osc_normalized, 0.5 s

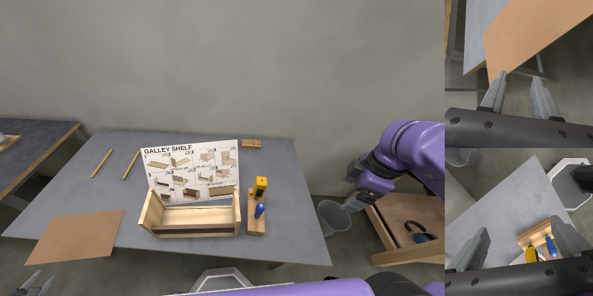R 310 -382 343, 0 -1 -100, -83 56 -1, 94. L 208 620 46, 74 33 -59, -34 -57 -75, 38. Base. Camera 129 -6 762, 67 -5 -74, -8 -100 0

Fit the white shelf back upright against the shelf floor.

[0.000, 0.000, 0.000, 0.000, 0.000, 0.000, -0.99, 0.023, -0.060, -0.041, 0.316, -0.305, -0.330, 0.19, 0.000, 0.000, 0.000]
